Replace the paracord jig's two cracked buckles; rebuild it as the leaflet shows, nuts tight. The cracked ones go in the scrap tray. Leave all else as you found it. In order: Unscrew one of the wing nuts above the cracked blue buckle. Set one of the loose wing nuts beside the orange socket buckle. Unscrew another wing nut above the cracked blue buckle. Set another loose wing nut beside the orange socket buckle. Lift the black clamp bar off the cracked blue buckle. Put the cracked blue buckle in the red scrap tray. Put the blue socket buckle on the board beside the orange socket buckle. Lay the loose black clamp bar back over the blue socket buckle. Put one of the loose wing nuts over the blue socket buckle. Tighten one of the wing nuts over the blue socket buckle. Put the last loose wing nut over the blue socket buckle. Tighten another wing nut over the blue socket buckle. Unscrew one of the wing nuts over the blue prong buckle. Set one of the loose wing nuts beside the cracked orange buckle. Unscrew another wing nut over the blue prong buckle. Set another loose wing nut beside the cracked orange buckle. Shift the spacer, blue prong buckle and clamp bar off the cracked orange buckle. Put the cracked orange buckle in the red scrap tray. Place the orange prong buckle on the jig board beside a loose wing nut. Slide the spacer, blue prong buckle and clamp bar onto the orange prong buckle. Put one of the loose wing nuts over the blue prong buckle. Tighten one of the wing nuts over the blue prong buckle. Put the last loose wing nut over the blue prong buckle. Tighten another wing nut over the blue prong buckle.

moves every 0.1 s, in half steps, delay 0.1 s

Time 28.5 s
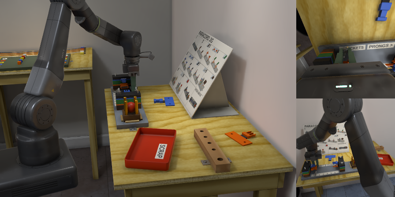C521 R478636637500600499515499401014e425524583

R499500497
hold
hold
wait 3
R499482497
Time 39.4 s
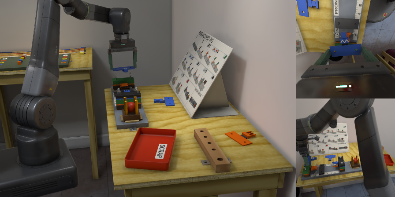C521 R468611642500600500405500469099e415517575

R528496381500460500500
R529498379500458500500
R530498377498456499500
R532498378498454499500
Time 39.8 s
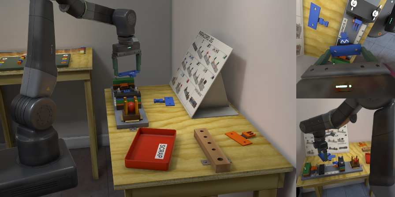C521 R474610617500600501419500442099e412512560

R531498380498452499500
R529498379498450499500
R529498379498448499500
R532500378498446499500
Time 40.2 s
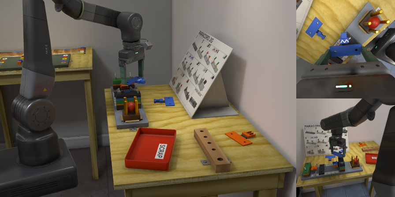C521 R481609590500600501445500416099e409510549

R532500378498446499500
R531498380498448499500
R531498380498450499500
R531500380498452499500
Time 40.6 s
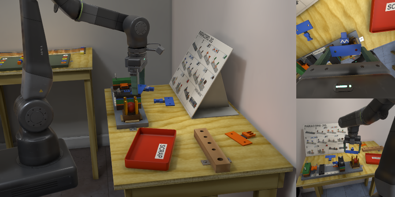C521 R488609564500600501483501401099e408509543

R532500378498452499500
R533502379498454499500
R532508383496458498500
R529528394496462500500
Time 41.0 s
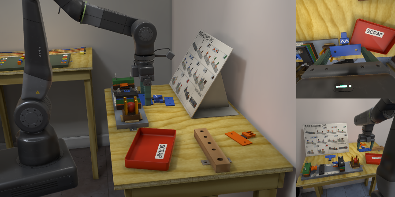C521 R494610537500600501519501402099e412510540

R524546410498464499500
R517568433498464499500
R510582458498468499500
R506570483498476499500
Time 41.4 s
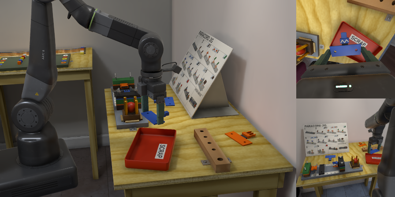C521 R499620517500600500546500411099e423512536

R502546495498486499500
R500520500500494500500
hold
hold
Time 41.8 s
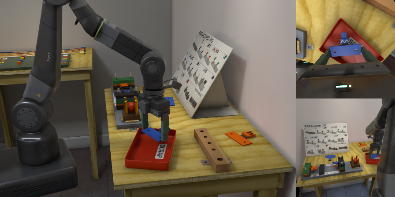C521 R500631515500600500557500418099e431515535

hold
hold
R498500504
hold
hold
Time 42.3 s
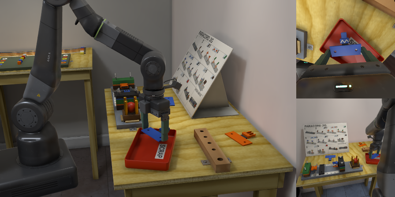C521 R500631515500600500557500418099e431515535

hold
R497502507
R495506515
R497516512
R498528505
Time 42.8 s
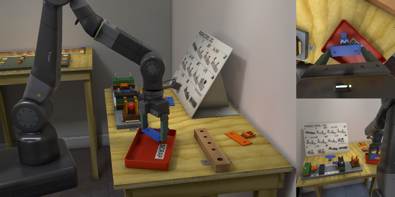C521 R500632517500600500557500418099e431515536

R499534502
R499532502
R497522501
R497512501500500500510
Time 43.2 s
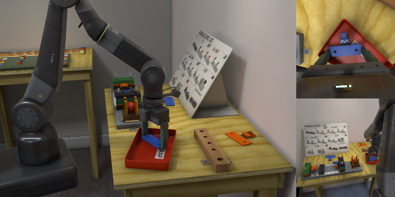C521 R500639517500600500557500418099e435516536

R500502500500500500506
hold
hold
R497500501
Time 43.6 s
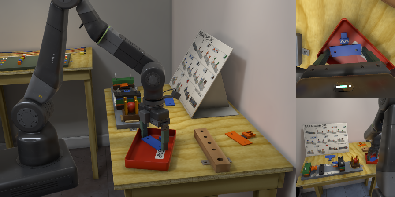C521 R500640517500600500557500418105e437517536

hold
hold
hold
R500484500
R500466500
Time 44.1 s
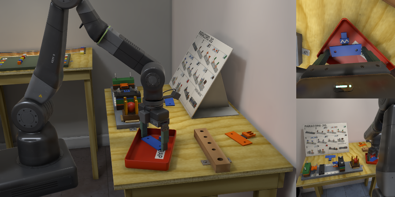C521 R500640517499600500557500418105e437517536

R497442501
R497426501500500500505
R498422504500502500500
R499428511500506500500
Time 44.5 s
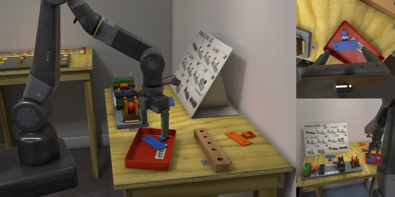C521 R500626517500600500557500418105e429514536

R505440528500510500500
R509454548500512500500
R514466575500512500500
R518476596500512500500
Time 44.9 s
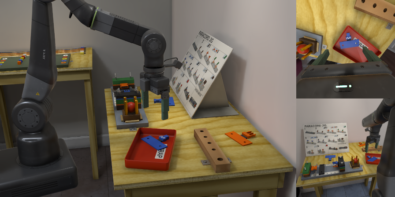C521 R501614526500600500550500414110e421512538

R519488608500514500500
R522496611500516500500
R521500613500516500500
R521500613503516499500
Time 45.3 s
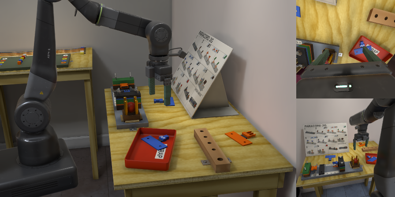C521 R506612549500600499540499408110e423512544

R521500613503518499500
R521500613502518501500
R521502613502518501500
R521502613501518498500
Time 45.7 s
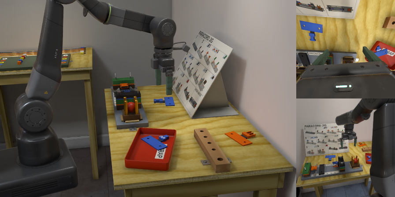C521 R511612574500600499528500404110e429515552

R521500613501516498500
R522502611502514501500
R521514604502514501500
R518526594501514498500
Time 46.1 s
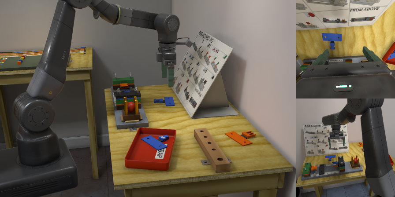C521 R516613599500600499515499401110e436520564

R513538572501512498500
R509550548502512501500
R504564526502510501500
R502570510
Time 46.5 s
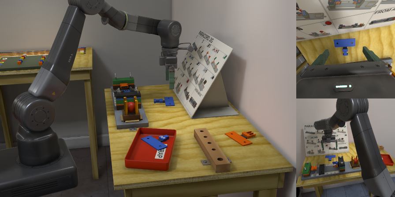C521 R519623614499600499506499400110e443527574

R499556502501502498500
R499538497
R499518497
hold
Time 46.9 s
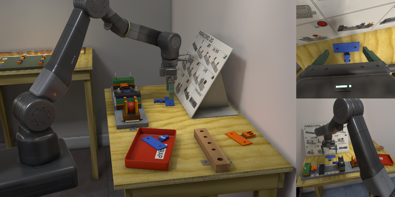C521 R519634615500600499504499400110e447531578

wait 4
R497498497
hold
R499498497
hold
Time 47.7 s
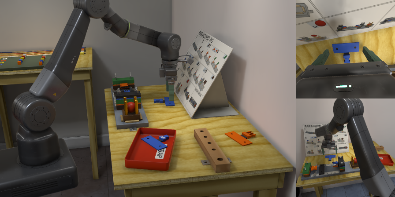C521 R519634614500600500504500400110e447531578

hold
R496502498500502500500
R493508497
R495520498
R497528497
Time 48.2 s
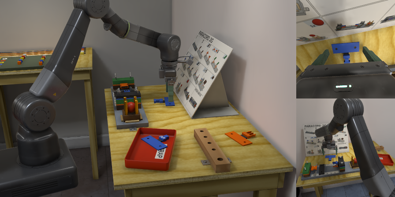C521 R518636614500600499503499400110e447531578

R499526497
R498516499
R498508499
hold
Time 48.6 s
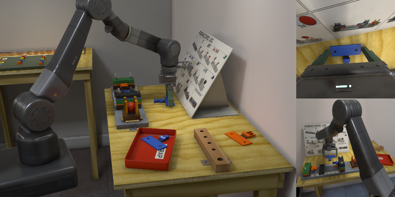C521 R518641614500600499503499400110e448532579

hold
hold
R498498499500500500483
hold
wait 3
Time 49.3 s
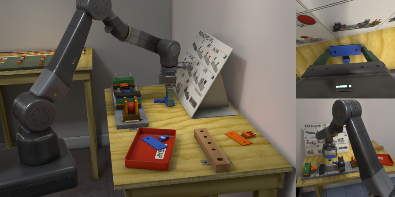C521 R518641614500600499503499400099e448532579

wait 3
R501484498
R501466498
R498444499
R496428498500498500500
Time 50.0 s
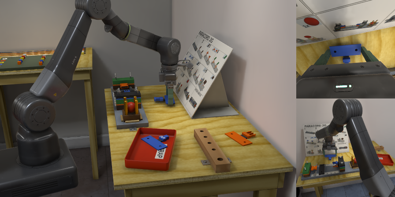C521 R518638614500600499503499400099e447531579

R493416501500484500500
R488412508500468500500
R471418520500456500500
R454430534500448500500
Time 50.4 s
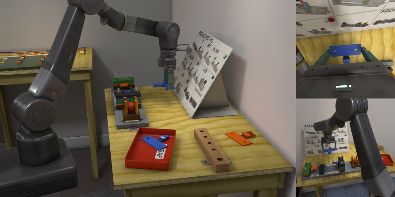C521 R517620615500600500516500401099e441526575

R435450550500440500500
R422468561500436500500
R413484566499432502500
R409494568501428503500
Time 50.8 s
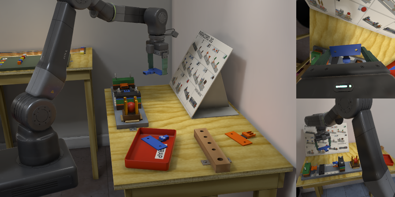C521 R504609626501600499557499418099e432522575

R408500570502426501500
R407498568502428501500
R407500568500434500500
R411506565500438500500
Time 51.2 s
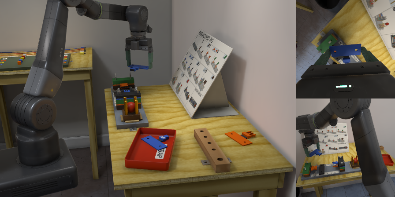C521 R484608641500600500592500461099e422520578

R424514555500444500500
R443520542502450501500
R467524524502462501500
R485524509502476501500
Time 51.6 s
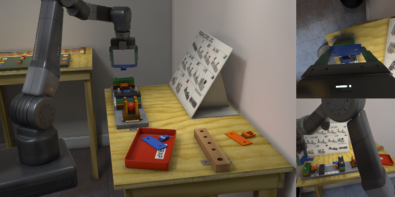C521 R467612654501600500600499504099e417521583

R496514500
R499504497500498500500
hold
hold
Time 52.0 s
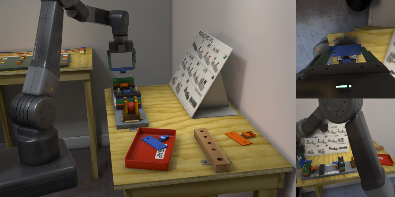C521 R465615655500600500599500515099e416522584

R503498484
R504498471
R503502470
R502506477
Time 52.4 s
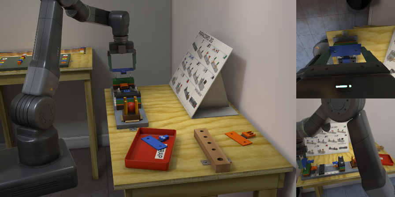C521 R466615652500600500599500515099e416521583

R502506486
R502504492
R499504497
R498506499
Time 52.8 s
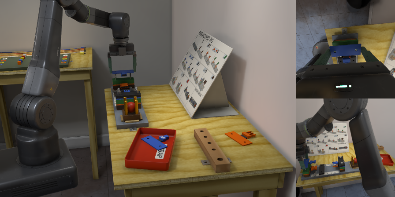C521 R466617649500600500599500515099e416520581

R499506497
R499506497
hold
hold
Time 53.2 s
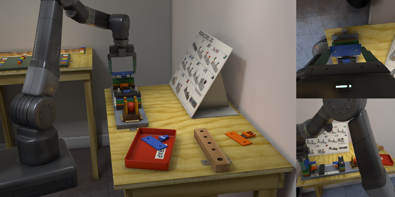C521 R466619649500600500599500515099e416520582

hold
R499512497
R499524497
R501526498
R501520498
